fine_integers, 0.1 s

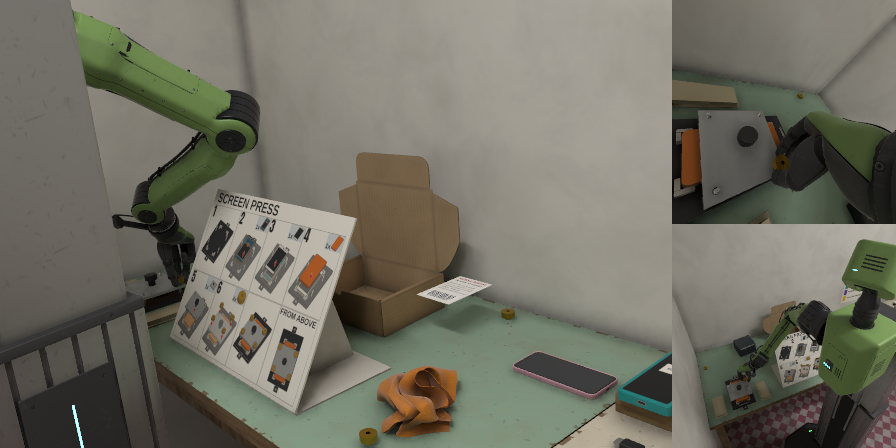R 254 -464 51, -1 1 -100, 55 -84 -2, 20, tips 16 30 125, 24 65 126, 7 64 126, -10 40 66. Base. Camera -1016 350 528, 67 -70 -26, -74 -66 -10
25441,-46442,5139,-29981,-8918,119,1967,1573,2963,12482,2394,6477,12596,668,6383,12560,-997,4023,6571,0,0,0

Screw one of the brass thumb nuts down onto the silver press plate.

25577,-46319,5129,-30984,-4805,85,353,1434,3970,12197,2304,6244,12468,571,6316,12465,-997,4023,6271,6,-4,5
